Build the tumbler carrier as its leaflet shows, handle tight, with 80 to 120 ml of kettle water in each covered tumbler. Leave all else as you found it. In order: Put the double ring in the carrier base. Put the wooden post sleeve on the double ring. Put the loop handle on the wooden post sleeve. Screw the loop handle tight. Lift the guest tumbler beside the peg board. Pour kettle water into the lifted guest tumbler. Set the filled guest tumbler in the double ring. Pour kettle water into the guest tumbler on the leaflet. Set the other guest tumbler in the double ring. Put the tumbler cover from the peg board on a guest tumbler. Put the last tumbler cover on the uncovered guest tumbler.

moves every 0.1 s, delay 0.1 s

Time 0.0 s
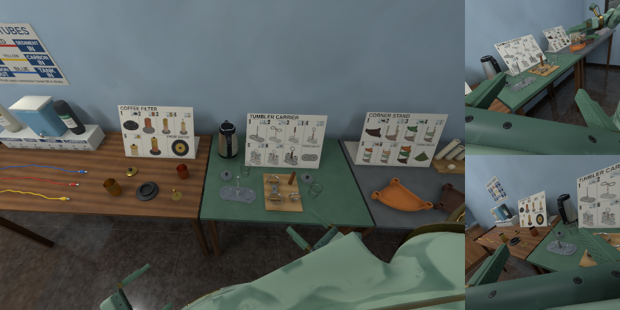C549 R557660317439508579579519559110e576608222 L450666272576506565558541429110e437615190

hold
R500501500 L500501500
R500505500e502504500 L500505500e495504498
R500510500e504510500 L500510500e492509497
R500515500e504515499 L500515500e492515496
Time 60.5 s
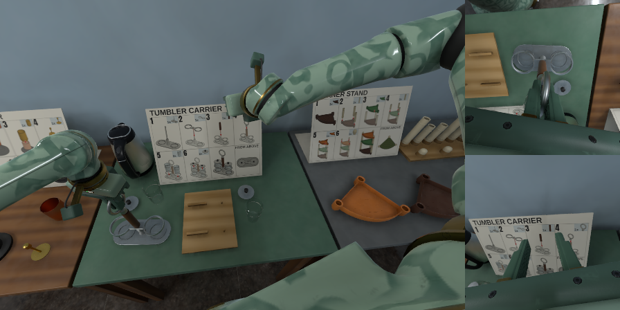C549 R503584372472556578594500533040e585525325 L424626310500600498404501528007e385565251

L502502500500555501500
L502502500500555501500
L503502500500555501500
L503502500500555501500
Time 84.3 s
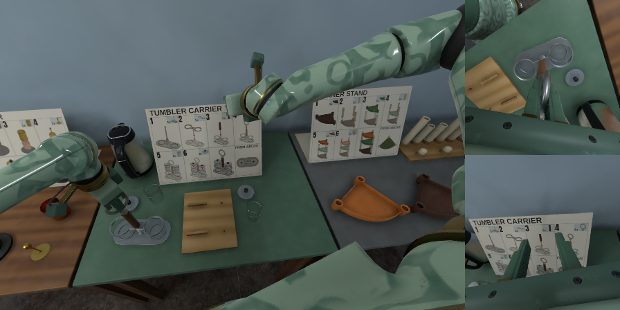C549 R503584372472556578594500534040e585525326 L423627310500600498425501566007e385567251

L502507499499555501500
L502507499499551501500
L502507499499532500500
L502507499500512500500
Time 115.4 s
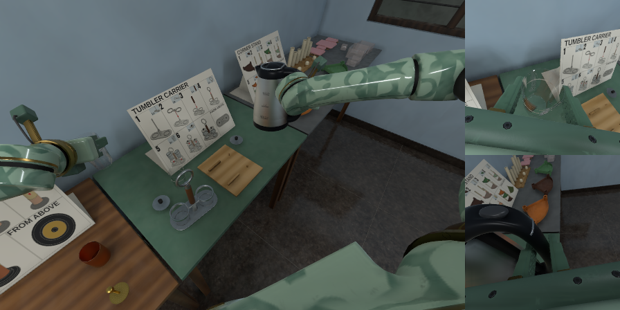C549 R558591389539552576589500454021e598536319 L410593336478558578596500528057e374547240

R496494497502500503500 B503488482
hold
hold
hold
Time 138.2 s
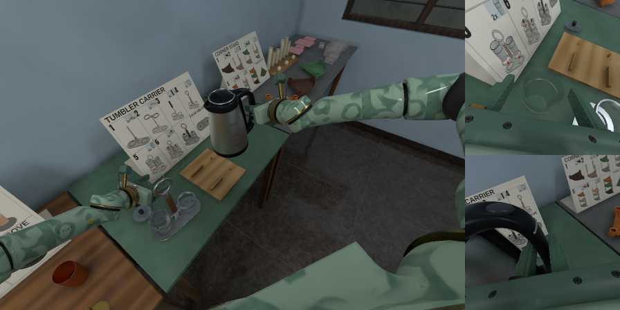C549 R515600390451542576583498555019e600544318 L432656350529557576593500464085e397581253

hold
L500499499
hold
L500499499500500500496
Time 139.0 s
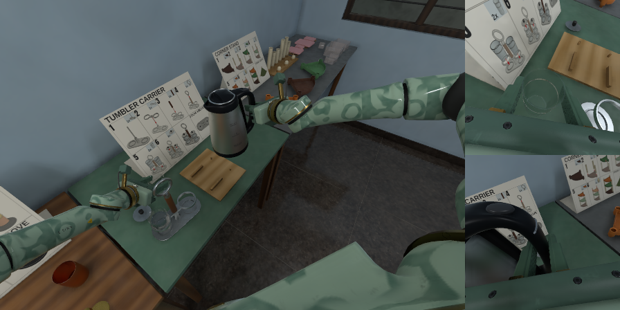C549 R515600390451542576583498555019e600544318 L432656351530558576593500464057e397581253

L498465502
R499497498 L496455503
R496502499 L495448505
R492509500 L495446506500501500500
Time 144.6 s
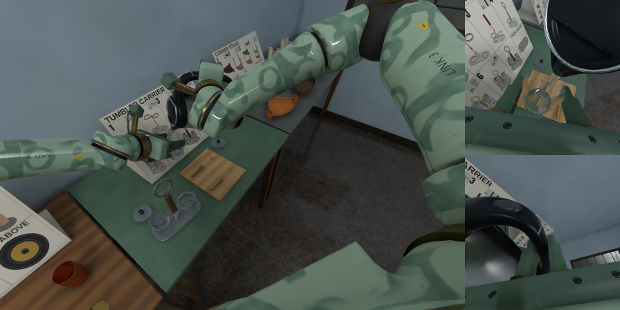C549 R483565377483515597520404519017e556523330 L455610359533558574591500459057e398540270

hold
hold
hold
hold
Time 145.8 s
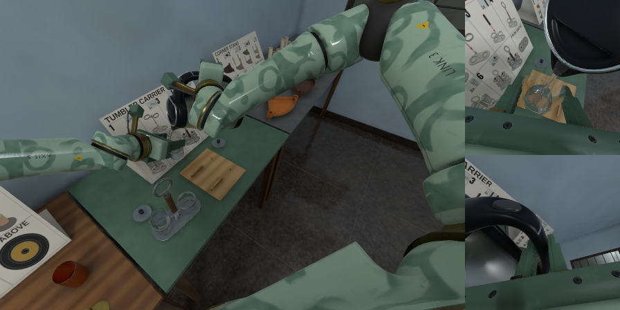C549 R483565377483515597520404519017e556523330 L455610359533558574591500459057e398540270

hold
hold
hold
hold
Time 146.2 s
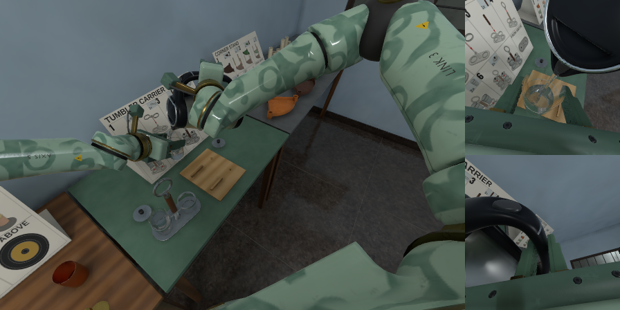C549 R483565377483515597520404519017e556523330 L455610359533558574591500459057e398540270

hold
hold
R500496498
R499495498502500499500
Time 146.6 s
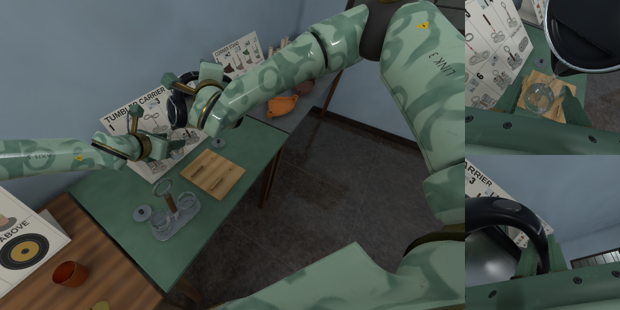C549 R483565377483515597520404519017e556523330 L455610359533558574591500459057e398540270

hold
hold
hold
hold
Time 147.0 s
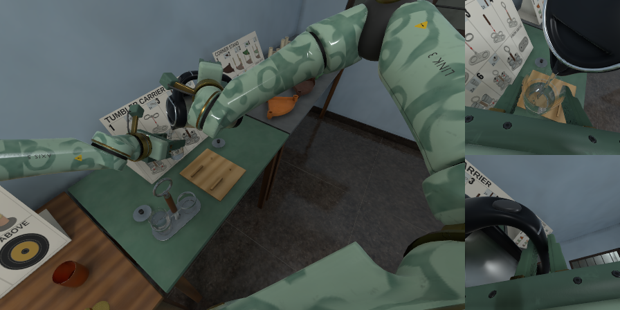C549 R483564377483515598520404518017e556523330 L455610359533558574591500459057e398540270

hold
hold
hold
hold
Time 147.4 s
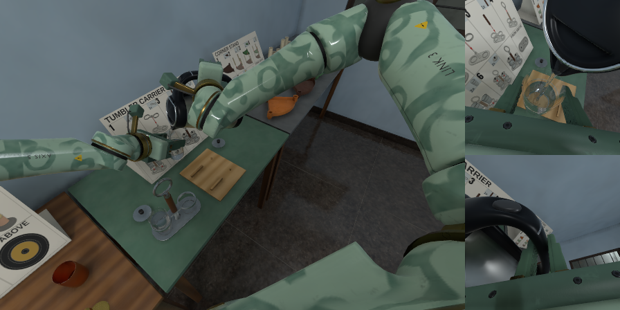C549 R483564377483515598520404518017e556523330 L455610359533558574591500459057e398540270

hold
hold
hold
hold
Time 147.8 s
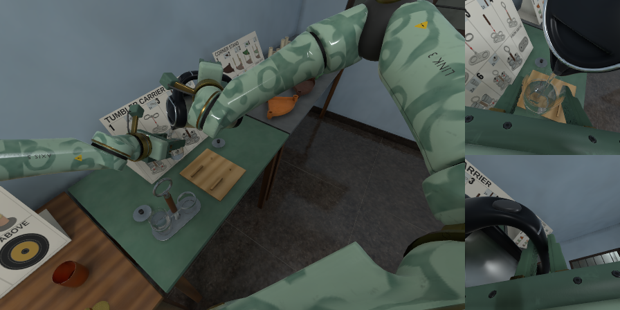C549 R483564377483515598520404518017e556523330 L455610359533558574591500459057e398540270

hold
hold
hold
hold
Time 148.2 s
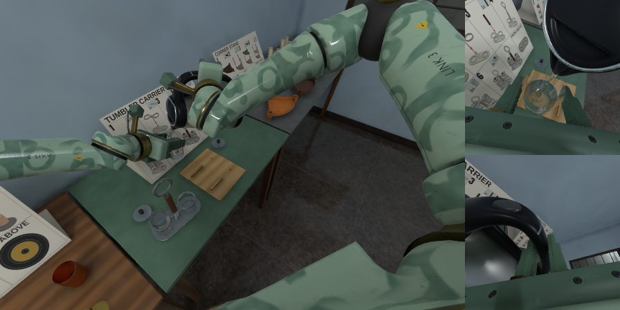C549 R483564377483515598520404518017e556523330 L455610359533558574591500459057e398540270

hold
hold
hold
hold
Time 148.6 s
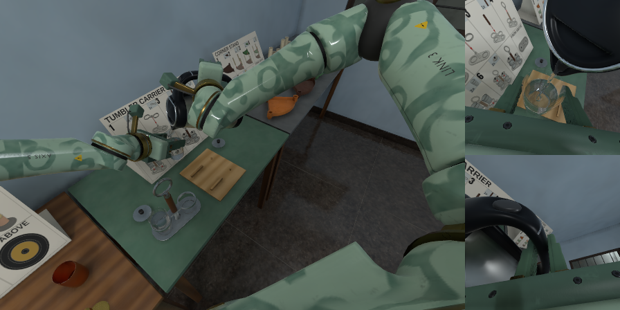C549 R483564377483515598520404518017e556523330 L455610359533558574591500459057e398540270

hold
hold
R501497498500500500500
R506503501498500504500
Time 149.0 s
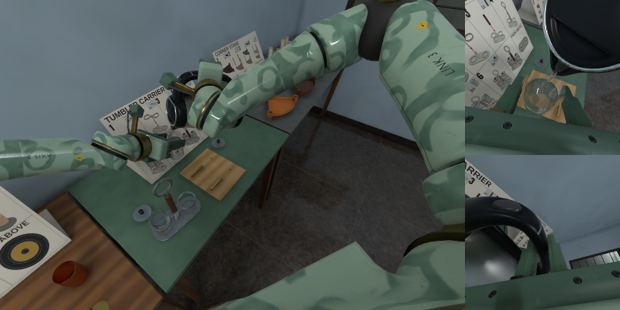C549 R483564377483515598520404518017e556523330 L455610359533558574591500459057e398540270

R511510504496499509500
R515516506494500512500
R516519507492500514500
R515521507491500515500
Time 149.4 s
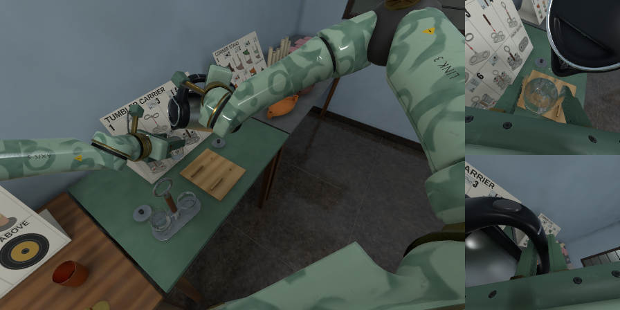C549 R485568378481518596529407523017e562526330 L455610359533558574591500459057e398540270

R515521506491500514500
R515522506492500514500
R515522506491500515500
R516522507490501517500
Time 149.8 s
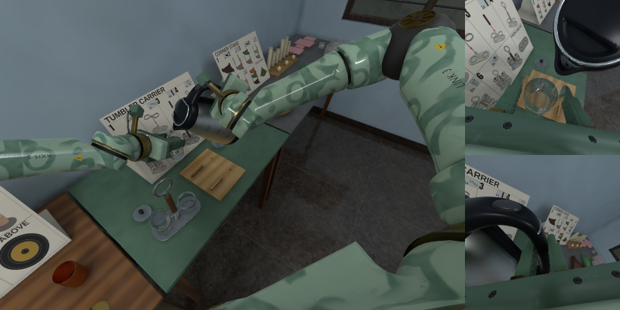C549 R492578382476527593549420536017e571532330 L455610359533558574591500459057e398540270

R517521507490501518500e521511495
R517522507490500518500
R517523508489500519500
R517524507488500520500
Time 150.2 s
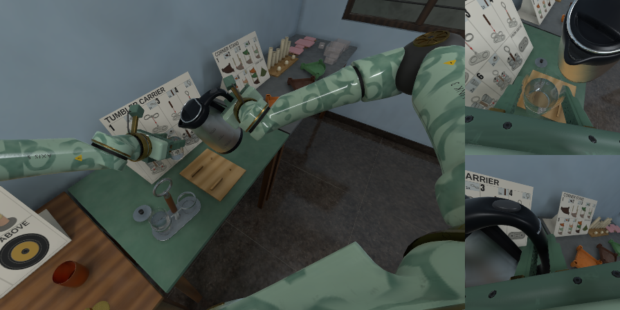C549 R498590386469533589567441545017e580538328 L455610359533558574591500459057e398540270

R517523507489500520500
R515524506489500519500
R512523505488500519500
R509519503489500518500
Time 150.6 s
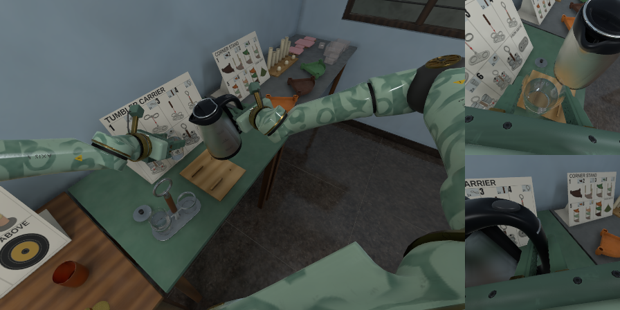C549 R506603390457537582580472554018e588545325 L455610359533558574591500459057e398540270

R507514502492500516500
R505509501494500512500
R503505499495500508500
hold
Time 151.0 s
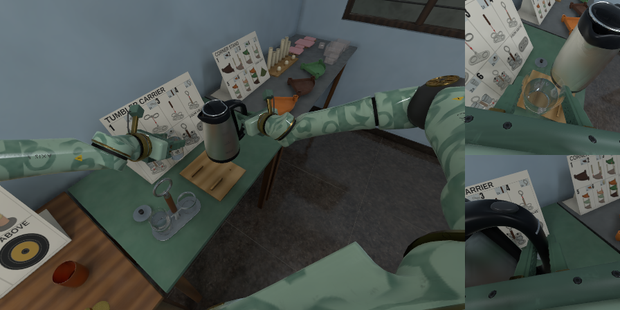C549 R510611393450538578583494556018e592552322 L455610359533558574591500459057e398540270

R500497497498500504500
hold
hold
R503491497499503503500
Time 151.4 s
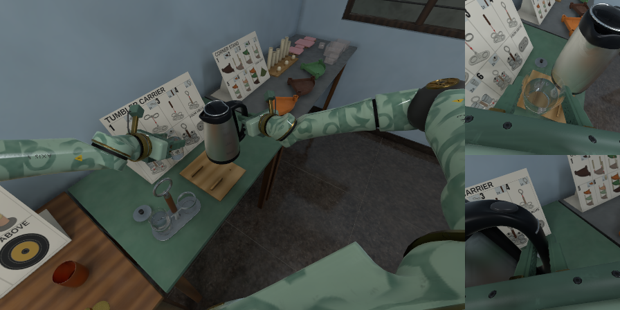C549 R510612392449538577583497556018e592552322 L455610359533558574591500459057e398540270

R508484496499507503500
R513476495499510504500
R517472494499513504500
R519468494499515504500
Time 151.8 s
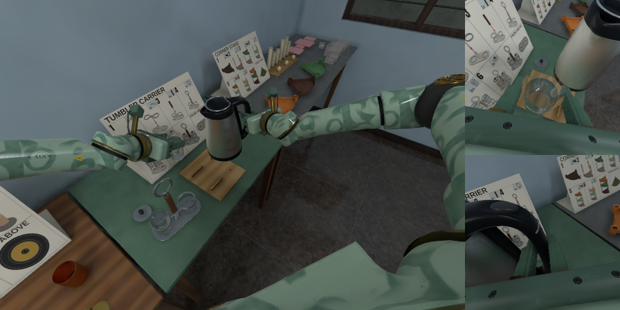C549 R513608392455538581587497550018e595550321 L455610359533558574591500459057e398540270

R520467494499516504500
R520467494500516504500e506489497
R520467493500516504500
R519467493500516504500
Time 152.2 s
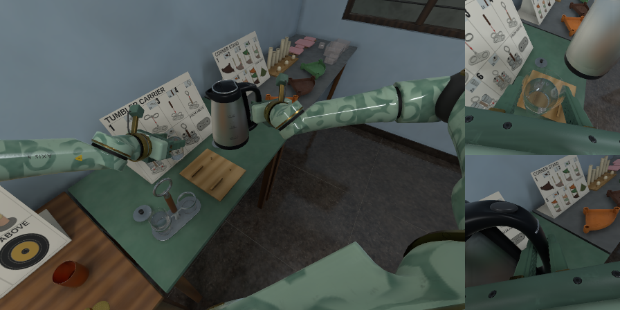C549 R522595390477538590596497526018e598545319 L455610359533558574591500459057e398540270

R518470494501515504500
R514476496501511504500
R509483497501507504500
R504489498501504504500
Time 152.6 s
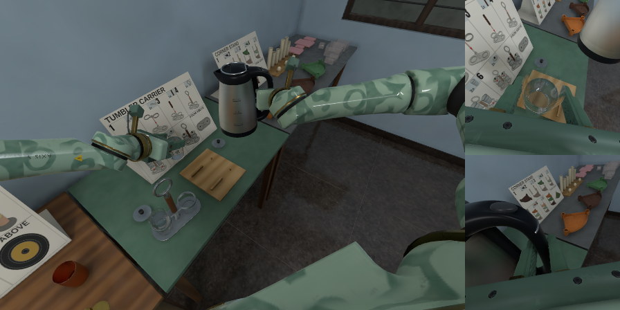C549 R530584388496538592600497506019e599542319 L455610359533558574591500459057e398540270

hold
hold
R500496498
B500500501
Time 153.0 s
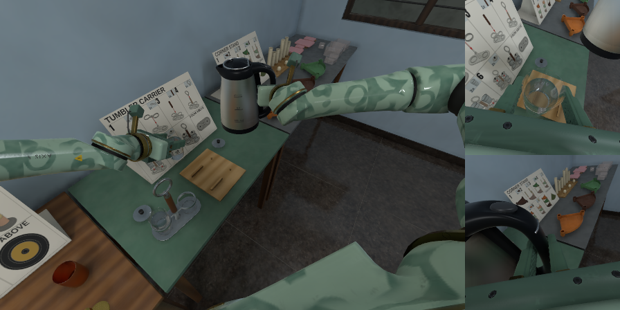C549 R531582388499538593600498502019e599542319 L455610359533558574591500459057e398540270

B498504509
B495512523
B492519539
B490525552
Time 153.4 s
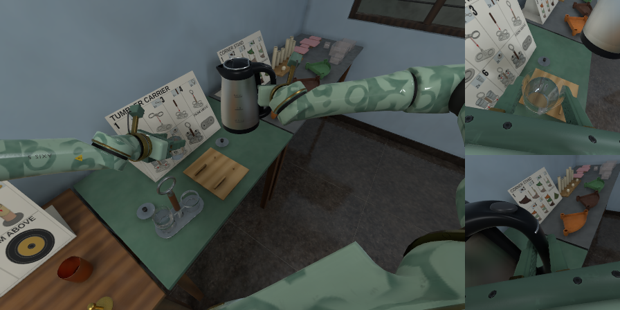C549 R531583388499538593600498502019e598542318 L454610358533559574591501459057e396540269

B487530562
B485533568
R500495496501500503500 B485533568
B486531565
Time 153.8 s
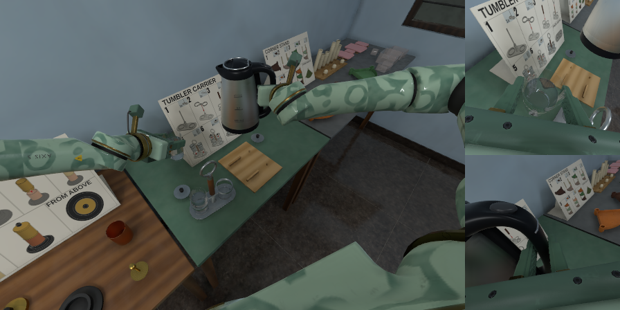C549 R531582388499538593600498502019e599542319 L455610358533558574591500459057e398540269

B488528557
B491522545
B494515530
B498508515
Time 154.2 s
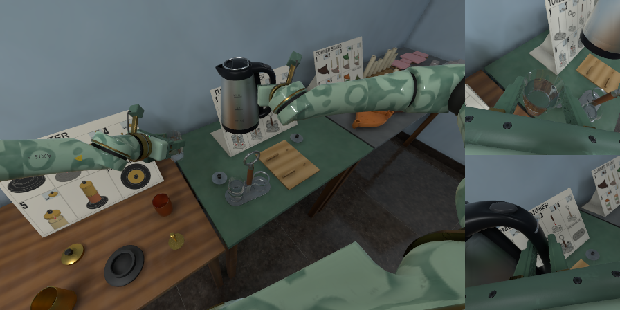C549 R531582388499538593600497502019e600542319 L455610359533558574591500459057e399540270

B500506510
R502498500 B501511521
B501519537
B500527550
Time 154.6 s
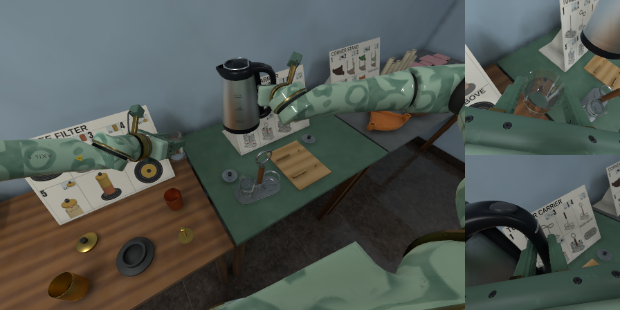C549 R531582388499538593600498502019e597542318 L454610358533559574591501459057e396540269

B500533560
B501536567
B500536569
B500535566
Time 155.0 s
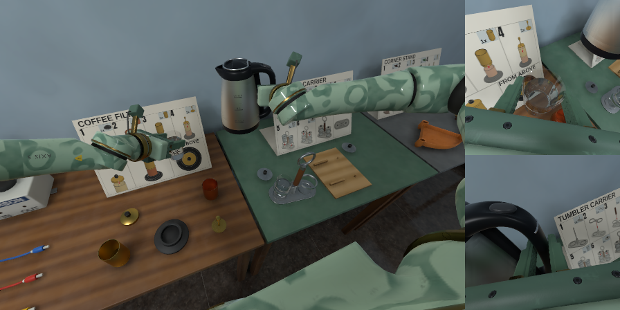C549 R531582388499538593600497502019e599542319 L455610359533558574591500459057e398540270

B500531558
B501526547
R503496498500500503500 B501518533
B500509517
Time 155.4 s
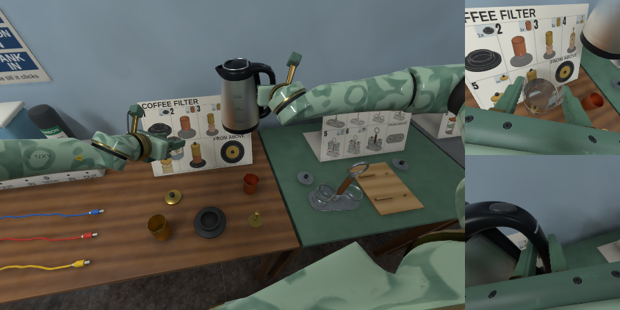C549 R531582388499538593600497502019e600542319 L455610359533558574591500459057e399540270

R504497499
hold
hold
hold
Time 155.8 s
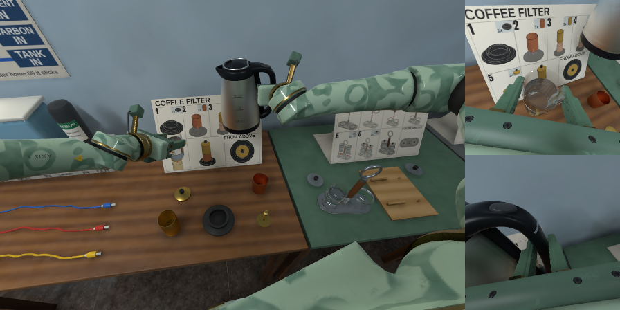C549 R531582388499538592600497502019e599542319 L455610359533558574591500459057e397540270

hold
hold
hold
R507499495501503500500
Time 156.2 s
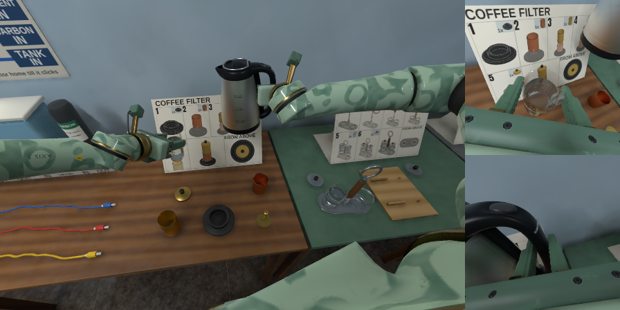C549 R531582388499538592600497502019e599542319 L455610359533558574591500459057e398540270

R515502492501506500500
R524507489501509503500
R533510488502513505500
R542515488502516504500
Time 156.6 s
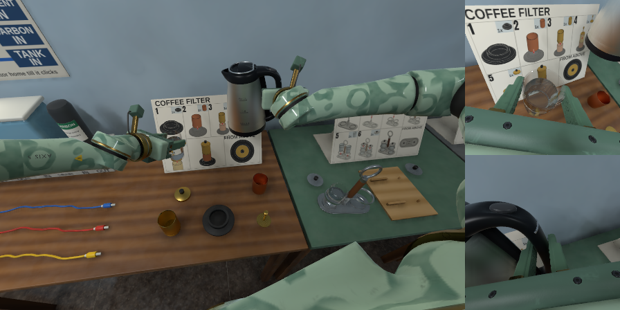C549 R538584385508537592600495494019e601543318 L455610359533558574591500459057e398540270

R547518490502517504500
R550520494502517505500
R551521498503516505500
R550522502503516504500e510504491
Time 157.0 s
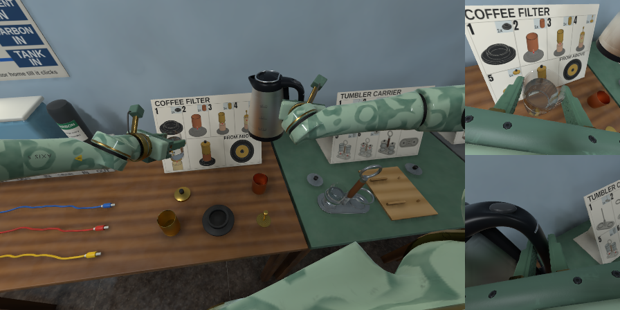C549 R554592382526536589596497473019e606547313 L455610359533558574591500459057e398540270

R549523505503515503500e505503495
R544526507503515504500
R541531507504516504500
R534536507504517503500
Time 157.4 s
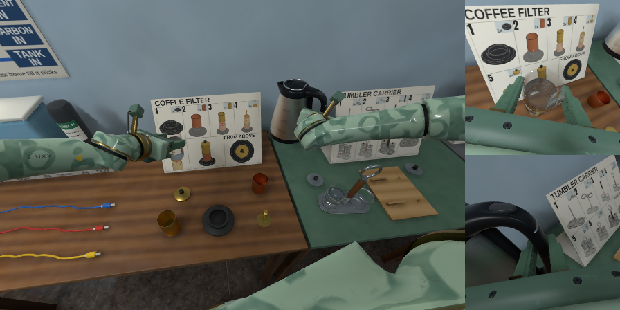C549 R578605385548535580586501448019e608550311 L455610359533558574591500459057e398540270

R528540507504517503500
R520542507504517503500
R516543506505516503500
R511539504505513503500e468525510
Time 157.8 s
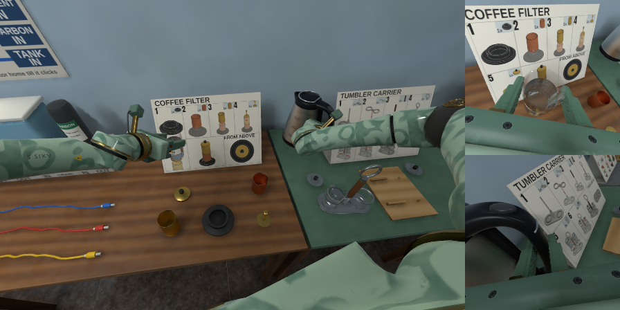C549 R591620388565533568572503430019e599559316 L455610359533558574591500459057e398539270

R507532502504510503500
R503524500
R500519498503502502500
R499512498
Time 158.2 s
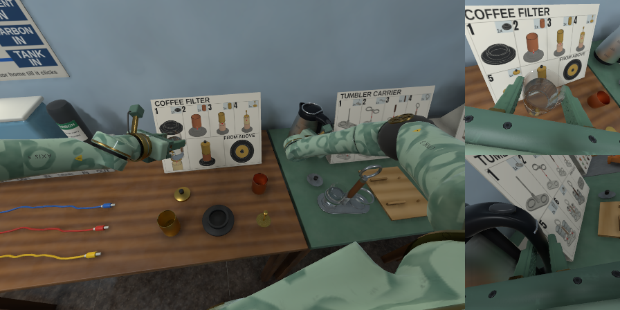C549 R596639390576533556557505418019e586569319 L455610359533558574591500459057e398540270

R498507499
R499504499
R499504499
R499502499
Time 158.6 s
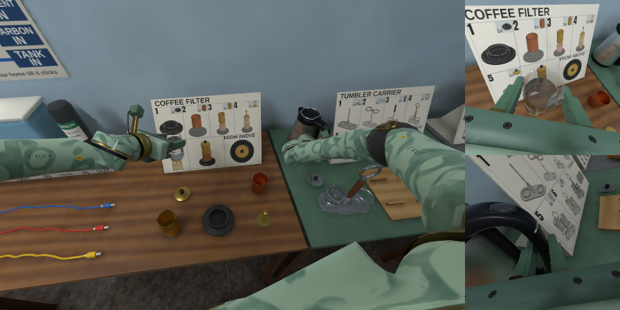C549 R596644390577533555557506418019e582573319 L455610359533558574591500459057e398540270

hold
hold
R500504500501500503514
hold
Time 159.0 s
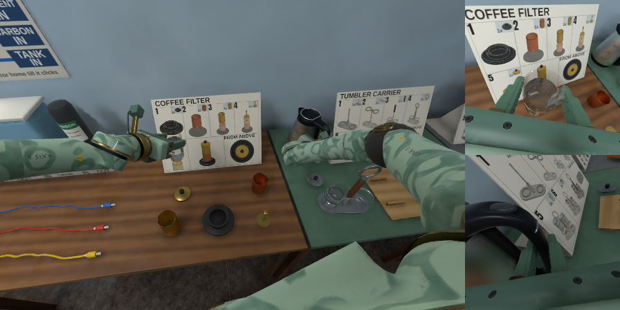C549 R596644391577532556557506418019e582574319 L455610359533558574591500459057e398540270

hold
hold
R496498496
R490495491
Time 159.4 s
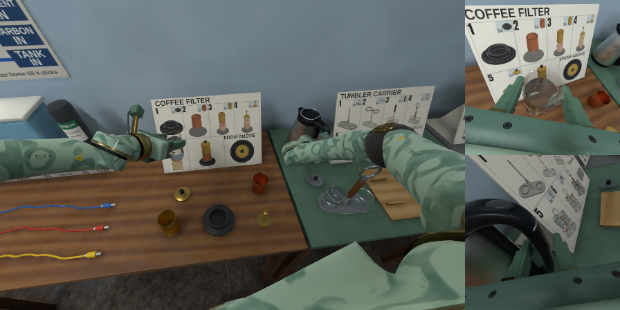C549 R596645391576533556557508418033e582574319 L455610359533558574591500459057e398540270

R483488486
R476480481
R471473486502495503500e514484501
R469467498505488508500
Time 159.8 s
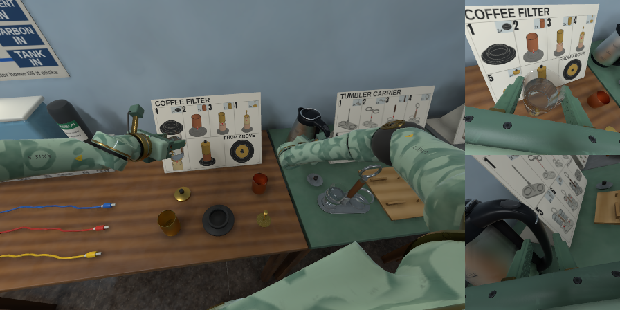C549 R589641385576534556557508418033e585572319 L455610359533558574591500459057e398540270

R467466507506482512500
R465467511507477514500
R463468511507474514500
R462468509506472512500
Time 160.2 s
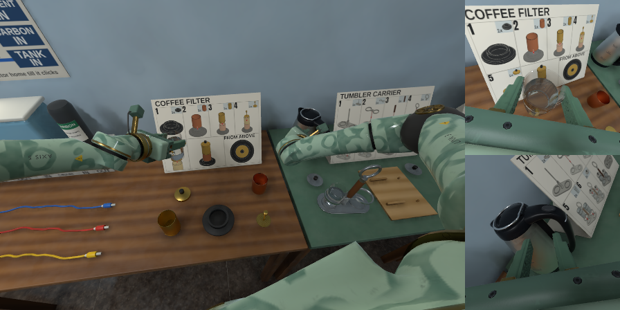C549 R574627387553539575573525436033e596561318 L455610359533558574591500459057e398540270

R461468506505471509500
R460468502505470507500
R460468499505469505500
R462469496505469502500
